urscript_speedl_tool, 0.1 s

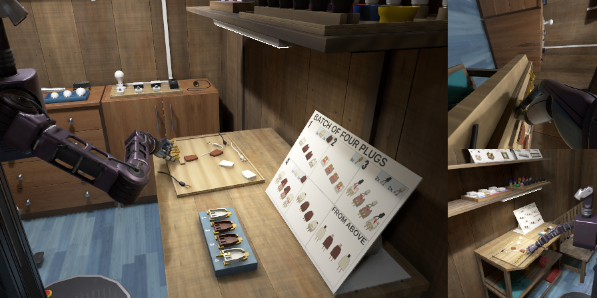R -210 568 1136, 67 71 21, -24 -6 97, 0, tips 12 34 105, 14 45 106, 6 36 63, -8 34 56, -18 33 50. Base. Camera 587, -1 42 91, 100 2 0

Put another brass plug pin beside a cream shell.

speedl(in_tool([0.000, 0.000, 0.000, 0.00, 0.00, 0.00]), a=5)
rq_move(255)
set_thumb([0.000, 0.000, 0.000])
set_index([0.000, 0.000, 0.000])
set_middle([0.000, 0.000, 0.000])
set_ring([0.000, 0.000, -0.013])
set_little([0.000, 0.000, -0.010])
set_base([0.000, 0.000, 0.00])
